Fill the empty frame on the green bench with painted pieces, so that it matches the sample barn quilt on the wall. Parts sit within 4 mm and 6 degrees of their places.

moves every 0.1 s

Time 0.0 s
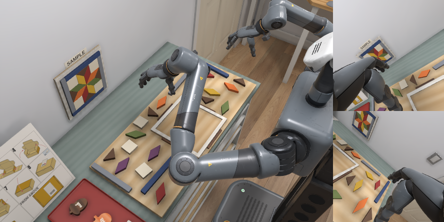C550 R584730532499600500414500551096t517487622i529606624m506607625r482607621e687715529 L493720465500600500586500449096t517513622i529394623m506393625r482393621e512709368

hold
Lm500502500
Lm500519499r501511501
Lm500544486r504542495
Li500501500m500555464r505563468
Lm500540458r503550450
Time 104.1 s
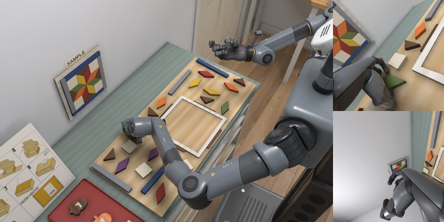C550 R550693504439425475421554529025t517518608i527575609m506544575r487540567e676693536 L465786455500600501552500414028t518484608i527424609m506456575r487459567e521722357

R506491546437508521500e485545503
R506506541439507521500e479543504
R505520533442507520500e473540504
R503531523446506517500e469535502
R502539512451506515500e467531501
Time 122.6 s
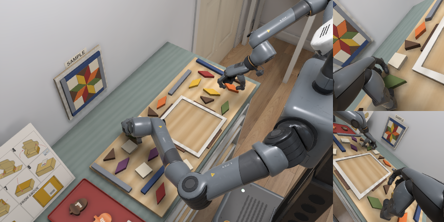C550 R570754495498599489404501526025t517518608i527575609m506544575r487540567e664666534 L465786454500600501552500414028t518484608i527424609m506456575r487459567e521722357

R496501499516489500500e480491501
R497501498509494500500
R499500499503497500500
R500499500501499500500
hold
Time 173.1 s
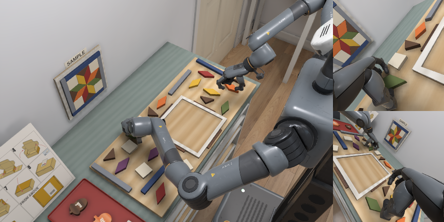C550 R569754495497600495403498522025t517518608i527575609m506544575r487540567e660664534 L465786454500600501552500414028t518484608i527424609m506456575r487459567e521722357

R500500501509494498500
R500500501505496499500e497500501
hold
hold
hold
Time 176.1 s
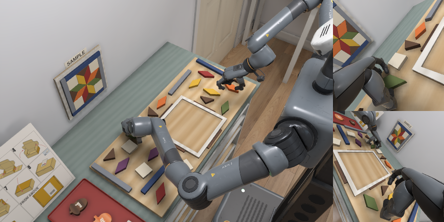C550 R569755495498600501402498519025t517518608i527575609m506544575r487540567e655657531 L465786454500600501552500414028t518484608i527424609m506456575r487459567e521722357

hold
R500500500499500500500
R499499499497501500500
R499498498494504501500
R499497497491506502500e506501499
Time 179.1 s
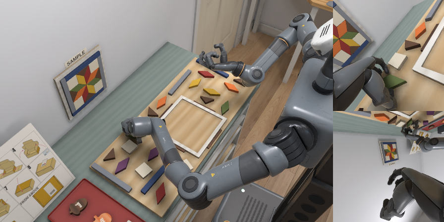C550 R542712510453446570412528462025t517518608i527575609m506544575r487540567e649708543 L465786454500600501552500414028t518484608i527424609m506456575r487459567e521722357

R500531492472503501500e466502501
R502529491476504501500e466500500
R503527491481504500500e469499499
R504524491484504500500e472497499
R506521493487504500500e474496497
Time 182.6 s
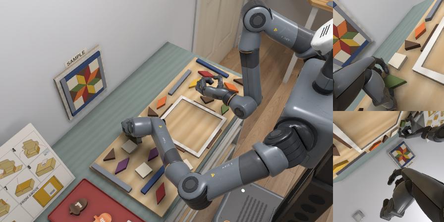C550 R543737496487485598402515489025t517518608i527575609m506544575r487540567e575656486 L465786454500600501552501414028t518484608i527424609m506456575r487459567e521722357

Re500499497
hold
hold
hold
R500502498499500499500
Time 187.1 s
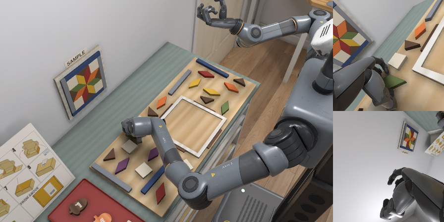C550 R540666527455418536411544488025t517518608i527575609m506544575r487540567e662701541 L465786455500600501551500414028t518484608i527424609m506456575r487459567e521722357

R511499463555500486500e530481491
R507512457557499484500e526478491
R505525454558498483500e522476491
R504537454559496483500e517472492
R505549457559493482500e510471491
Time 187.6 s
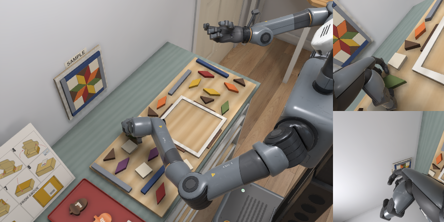C550 R542679501431445452427554543025t517518608i527575609m506544575r487540567e675688536 L465786454500600501552500414028t518484608i527424609m506456575r487459567e521722357

R507558462558490481500e506471492
R511565468556488481500e501475493
R515566475554487482500e495475494
R518565481552485483500e492474496
R521564487549483483500e487477497
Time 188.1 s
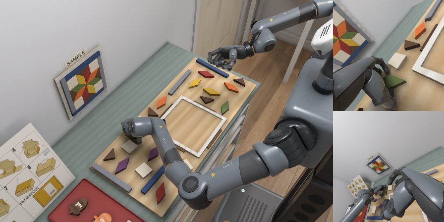C550 R550717487443537426427519566025t517518608i527575609m506544575r487540567e675674533 L465786455500600501552500414028t518484608i527424609m506456575r487459567e521722357

R522557495545482485500e486479498
R522552500541481486500e483482500
R521544505538481487500e483485500
R520537507534483488500e482488500
R517530508531484490500e484491501
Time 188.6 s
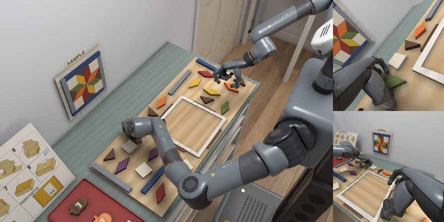C550 R562744489479590461410499544025t517518608i527575609m506544575r487540567e667666533 L465786455500600501552500414028t518484608i527424609m506456575r487459567e521722357

R514524508527485491500e484495502
R512519508523486492500e486495502
R509514508519488494500e487495501
R506510506516490496500e489497501
R505508505512492496500e491499501
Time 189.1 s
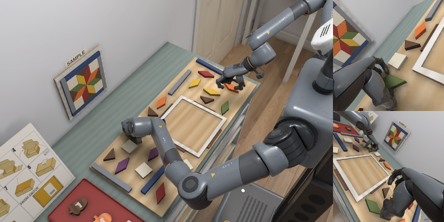C550 R568753494496600495403497522025t517518608i527575609m506544575r487540567e660663534 L465786454500600501552500414028t518484608i527424609m506456575r487459567e521722357

R504505503509495497500e494500501
R502503502505497499500
R501501501502498499500
hold
R500500500
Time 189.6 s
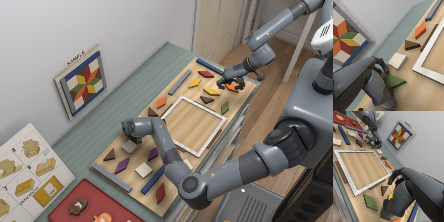C550 R569754496499600501402499518025t517518608i527575609m506544575r487540567e659663534 L465786454500600501552500414028t518484608i527424609m506456575r487459567e521722357

hold
hold
R500504500
R500511500e488494499
R500521500e476490498
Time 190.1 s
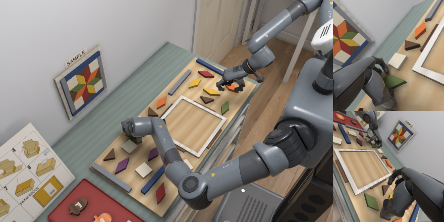C550 R569757496499600501402499518025t517518608i527575609m506544575r487540567e656662534 L465786455500600501552500414028t518484608i527424609m506456575r487459567e521722357

R500530500500501500500e464489497
R500534499e460493497
R500531500e465501498
R500523500
R501514499
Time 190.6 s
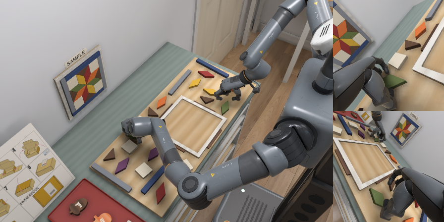C550 R568773495499600501402499518025t517518608i527575609m506544575r487540567e639661533 L465786454500600501552500414028t518484608i527424609m506456575r487459567e521722357

R501506499
hold
hold
hold
hold
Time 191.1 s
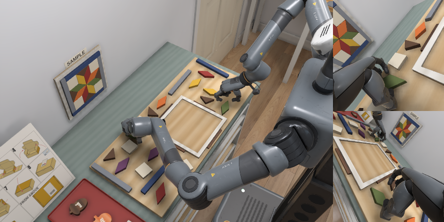C550 R569774495499600501402499518025t517518608i527575609m506544575r487540567e637662533 L465786454500600501552500414028t518484608i527424609m506456575r487459567e521722357

R500493501
R500485501
R500475500
R500468500
R500468500
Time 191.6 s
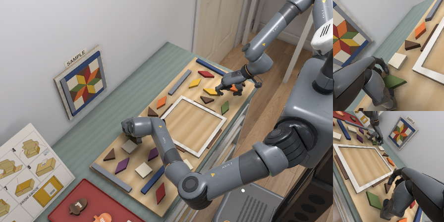C550 R568762496499600501402498518025t517518608i527575609m506544575r487540567e646657532 L465786454500600501552500414028t518484608i527424609m506456575r487459567e521722357

R500472500e528499499
R500481500
R500490500
R500496500
hold
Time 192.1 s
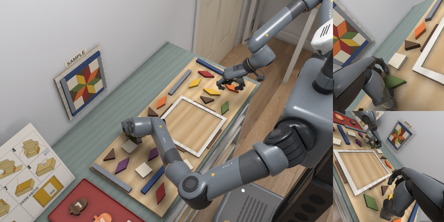C550 R569755495499600501402499518025t517518608i527575609m506544575r487540567e655657532 L465786455500600501552500414028t518484608i527424609m506456575r487459567e521722357

hold
hold
hold
R500499500498502501500
R500498501493504501500
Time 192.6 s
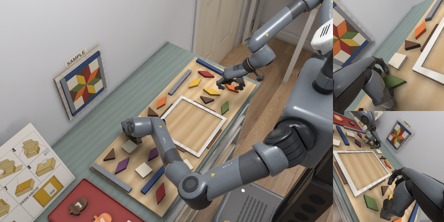C550 R568754495498600498402498520025t517518608i527575609m506544575r487540567e655657532 L465786454500600501552500414028t518484608i527424609m506456575r487459567e521722357

R500497501488507502500
R499495502483510504500e523514502
R497493502478513506500e528519502
R493488502474515508500
R489484503470517511500
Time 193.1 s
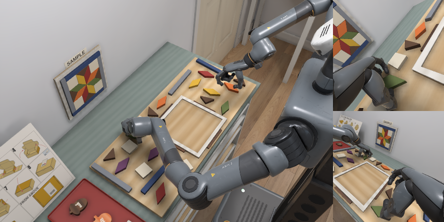C550 R566750495483591463409500542025t517518608i527575609m506544575r487540567e669667533 L465786454500600501552500414028t518484608i527424609m506456575r487459567e521722357

R486480506467519514500e536539499
R483476510465521517500e535546497
R481474515464522519500e530552494
R482475521464522519500e525554491
R484479526465523519500e521556488
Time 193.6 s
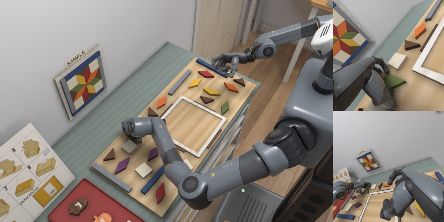C550 R555735502438542433430511571025t517518608i527575609m506544575r487540567e685691530 L465786455500600501552500414028t518484608i527424609m506456575r487459567e521722357

R486485529466523518500
R489492528468522516500e509550486
R491498526471520513500e503544486
R493505523475518510500
R495507517480514508500e498533487
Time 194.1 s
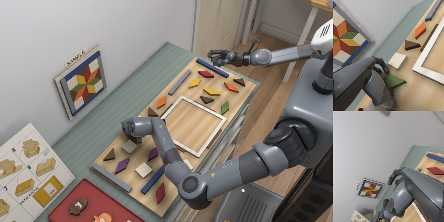C550 R549732516412490453453537580025t517518608i527575609m506544575r487540567e689717523 L465786454500600501552500414028t518484608i527424609m506456575r487459567e521722357

R496508512484511505500e497525490
R497507508488508503500
R499505504494504501500
R500502501498502500500
hold
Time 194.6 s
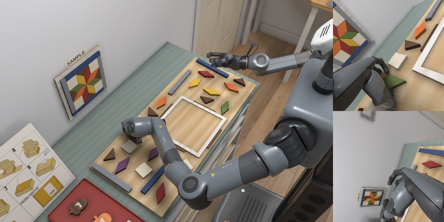C550 R548735519409481464459547578025t517518608i527575609m506544575r487540567e688725520 L465786454500600501552500414028t518484608i527424609m506456575r487459567e521722357

hold
hold
R500499500501499500500
R502497499504498499500
R504495497508496498500
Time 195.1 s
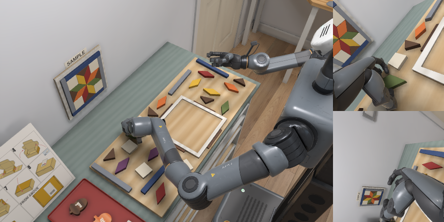C550 R549734519409483461458544579025t517518608i527575609m506544575r487540567e689724520 L465786454500600501552500414028t518484608i527424609m506456575r487459567e521722357

R507493494514492496500
R509493490519489494500e507472507
R510495485524486491500
R511499480529482487500
R512506476532479484500e498452512
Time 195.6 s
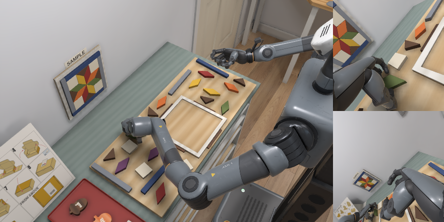C550 R554733511423520440443518580025t517518608i527575609m506544575r487540567e692707524 L465786455500600501552500414028t518484608i527424609m506456575r487459567e521722357

R514513473534477481500e492448513
R516520473536476479500e484449512
R518524477537476478500e479450511
R518526480537476479500e472453510
R517523485536477481500e466455509
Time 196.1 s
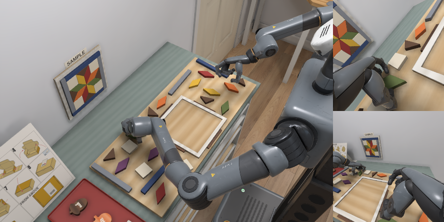C550 R565747499469581451416500554025t517518608i527575609m506544575r487540567e683680531 L465786455500600501552500414028t518484608i527424609m506456575r487459567e521722357

R514521489534479483500e463462508
R509516492531480487500e462469506
R505511493527483490500e464477504
R502507493522486493500e468483503
R499503493517488496500e473488502
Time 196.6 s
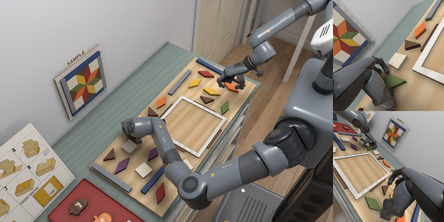C550 R569754496497600492403499524025t517518608i527575609m506544575r487540567e664666534 L465786454500600501552500414028t518484608i527424609m506456575r487459567e521722357

R498501495512491498500e480492501
R499501497507495499500e488496500
hold
hold
hold
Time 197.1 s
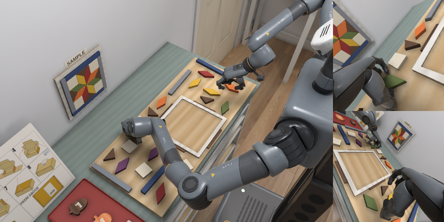C550 R569754496499600501402499518025t517518608i527575609m506544575r487540567e658663534 L465786454500600501552500414028t518484608i527424609m506456575r487459567e521722357

R500506499
R500515499e484493499
R500526500e471489497
R500533500e462490497
R500533500e461495497
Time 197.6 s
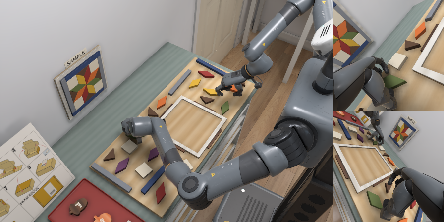C550 R569766495499600501402499518025t517518608i527575609m506544575r487540567e647660533 L465786454500600501552500414028t518484608i527424609m506456575r487459567e521722357

R500528500
R500519499
R501511499
hold
R500501500
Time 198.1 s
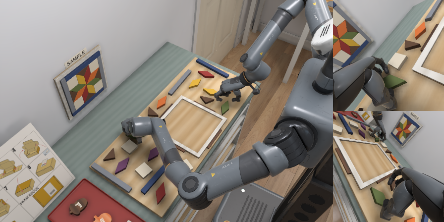C550 R569774495499600501402499518025t517518608i527575609m506544575r487540567e637662533 L465786454500600501552500414028t518484608i527424609m506456575r487459567e521722357

hold
hold
hold
R500493500
R500485500
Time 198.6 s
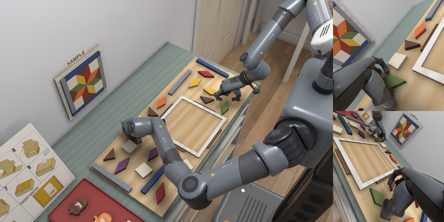C550 R568772495499600501402499518025t517518608i527575609m506544575r487540567e638661533 L465786455500600501552500414028t518484608i527424609m506456575r487459567e521722357

R501475501
R501468501
R500467500
R500472500
R500481500e520502500
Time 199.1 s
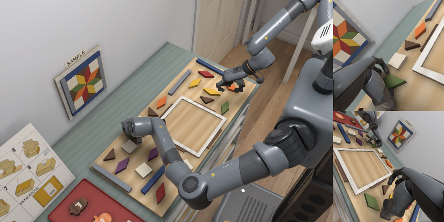C550 R569756495498600501402498518025t517518608i527575609m506544575r487540567e652656531 L465786454500600501552501414028t518484608i527424609m506456575r487459567e521722357

R500489500e512504501
hold
hold
hold
hold
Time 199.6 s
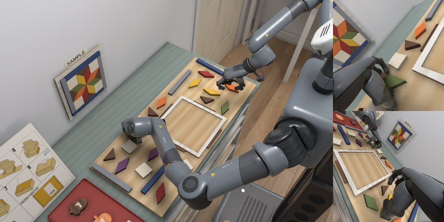C550 R569755495499600501402499518025t517518608i527575609m506544575r487540567e655657531 L465786454500600501552500414028t518484608i527424609m506456575r487459567e521722357

R501499500497502500500
R501499499492505501500
R501498499487508502500
R500496498481511503500e523514503
R497493498475513506500e529519502
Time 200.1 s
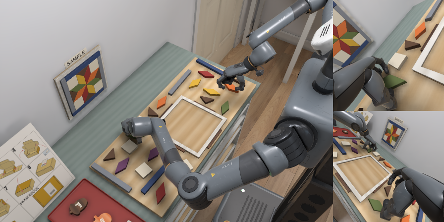C550 R568753494493597478405500531025t517518608i527575609m506544575r487540567e662661533 L465786454500600501552500414028t518484608i527424609m506456575r487459567e521722357

R493488497471516509500e533526502
R489483499466519512500
R485478503463521515500e536539499
R482474510461523517500e536544497
R480472517460525519500e530552494
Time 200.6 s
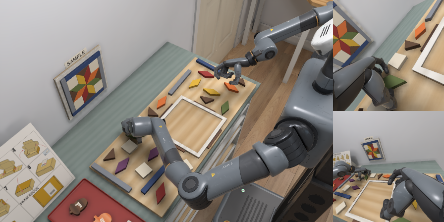C550 R561743494459566437420507559025t517518608i527575609m506544575r487540567e680680532 L465786455500600501552501414028t518484608i527424609m506456575r487459567e521722357

R481474525460527520500e527553492
R484479531461527520500e521554487
R488487535463527518500e516555486
R492496534465526515500e510553484
R495507532468524511500e505548484
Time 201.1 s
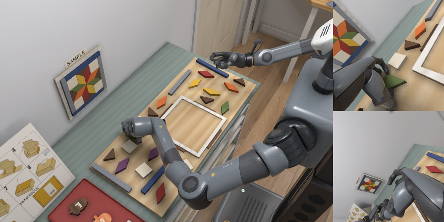C550 R552732512414494449451537579025t517518608i527575609m506544575r487540567e690708526 L465786455500600501552500414028t518484608i527424609m506456575r487459567e521722357

R497513526472521508500e501540485
R498516519477518505500e498533487
R498516513482514503500
R499513507487509502500
R500508504493505501500
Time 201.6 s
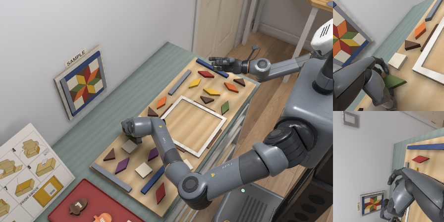C550 R550739521406474478466561572025t517518608i527575609m506544575r487540567e689725519 L465786454500600501552500414028t518484608i527424609m506456575r487459567e521722357

hold
hold
R500500500500500500500
hold
hold
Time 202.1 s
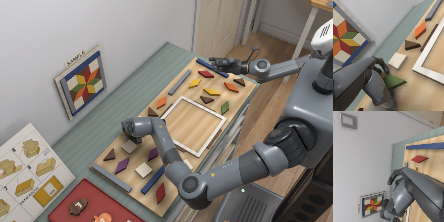C550 R550739521406473480467561572025t517518608i527575609m506544575r487540567e689726519 L465786454500600501552500414028t518484608i527424609m506456575r487459567e521722357

R500498499501499500500
R501494498505497499500
R503490497510494498500
R505487494515491497500
R506486489520487495500
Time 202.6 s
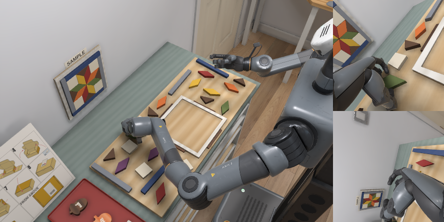C550 R552735519408482466461550578025t517518608i527575609m506544575r487540567e690720521 L465786455500600501552500414028t518484608i527424609m506456575r487459567e521722357

R506487483525483493500e505467509
R506491477529480490500e502459512
R508498472532478487500e498457511
R510507469534475484500
R513515469536473482500e488451512
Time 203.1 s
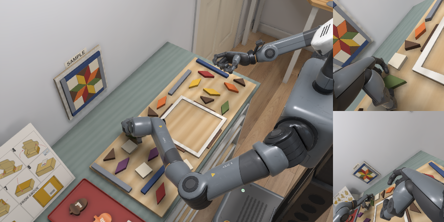C550 R557736504431532435437517576025t517518608i527575609m506544575r487540567e691697527 L465786455500600501552500414028t518484608i527424609m506456575r487459567e521722357

R516522472538473480500e482453511
R518526477538474479500e477456510
R518526484538475480500e472459509
R516523489537476482500e466461508
R512519493534479485500e464467506
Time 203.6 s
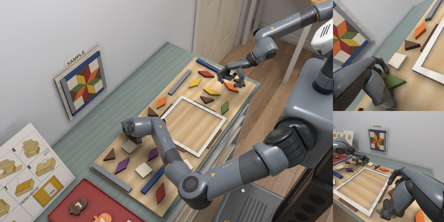C550 R568750496480589458411501545025t517518608i527575609m506544575r487540567e677674532 L465786454500600501552500414028t518484608i527424609m506456575r487459567e521722357

R507513496531481488500e464474505
R503508498527483492500e467480503
R500505498523486495500e472485503
R498502498518489497500e476489502
R498501498513492498500
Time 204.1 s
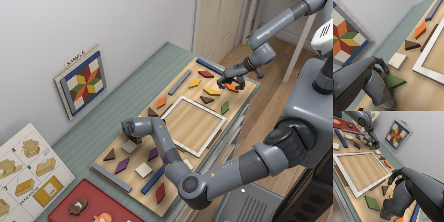C550 R569754496498600497402499521025t517518608i527575609m506544575r487540567e661664534 L465786454500600501552500414028t518484608i527424609m506456575r487459567e521722357

R499500498507495499500
hold
R500500500501500500500
hold
hold
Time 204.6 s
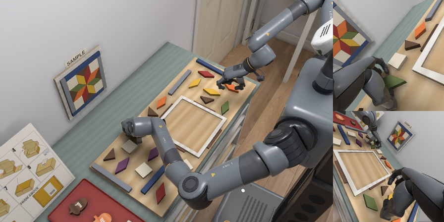C550 R569754496499600502402498518025t517518608i527575609m506544575r487540567e658663534 L465786454500600501552500414028t518484608i527424609m506456575r487459567e521722357

R500507500
R500515500e485495499
R500525500e472490498
R500532500e462490496
R500534499e461496497
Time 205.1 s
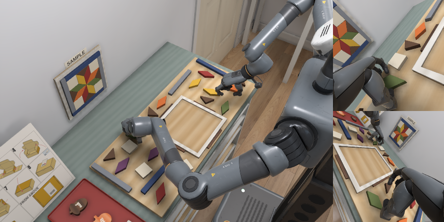C550 R569766496499600502402499518025t517518608i527575609m506544575r487540567e647660533 L465786455500600501552500414028t518484608i527424609m506456575r487459567e521722357

R500529499e470504500
R500519499e482506502
R501510500e491505501
R501504500
R500501500
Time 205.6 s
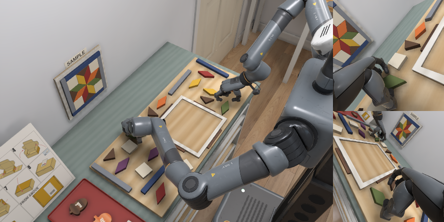C550 R569774495499600502402498518025t517518608i527575609m506544575r487540567e637662533 L465786455500600501552500414028t518484608i527424609m506456575r487459567e521722357

hold
R500500500499500500500
hold
hold
hold
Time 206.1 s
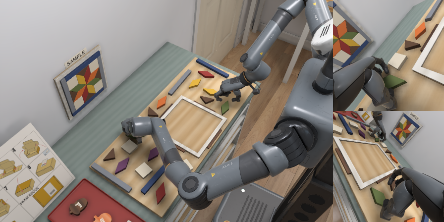C550 R569774495499600501402499518025t517518608i527575609m506544575r487540567e638662533 L465786455500600501552500414028t518484608i527424609m506456575r487459567e521722357

hold
R500493500
R500485500
R500475501501500500500
R501468501
